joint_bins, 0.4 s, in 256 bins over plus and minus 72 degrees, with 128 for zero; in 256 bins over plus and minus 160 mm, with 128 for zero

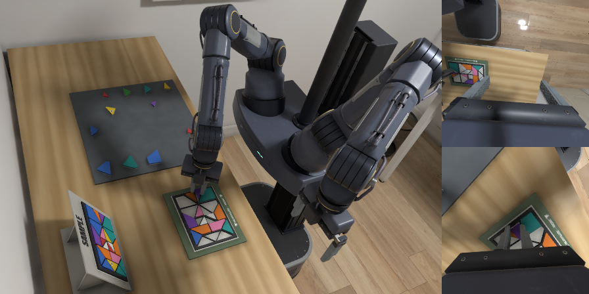R joints -31 64 12 85 -35 50 10, 424 113 37, 0 0 -100, -81 58 0, 19. L joints 10 1 -22 95 -17 74 -28, 330 462 273, 0 0 -100, 0 100 0, 110. Torso joints 535. Base. Camera 825 749 1000, -40 -57 -71, -89 42 16

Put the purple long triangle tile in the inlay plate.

128 129 127 128 128 126 128 24 128 128 128 128 128 128 128 255 128 128 128 128
